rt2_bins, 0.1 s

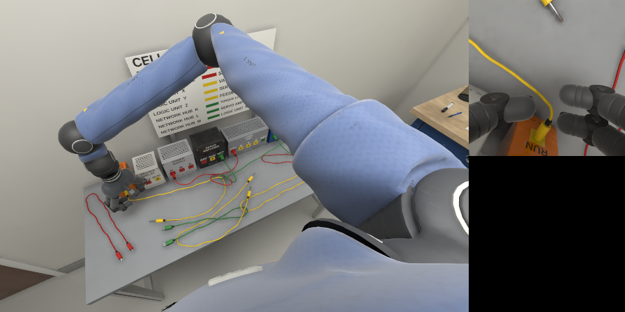R 628 176 95, 5 3 -100, -45 89 0, 20, tips 0 -22 159, 15 21 160, -15 21 160. Base. Head -26 52. Camera 126 -35 827, 56 -27 -79, -44 -90 0

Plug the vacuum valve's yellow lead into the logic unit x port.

0 118 123 128 128 128 160 220 128 128 128 128 128 128 128 128 128 128 128 128 128 128
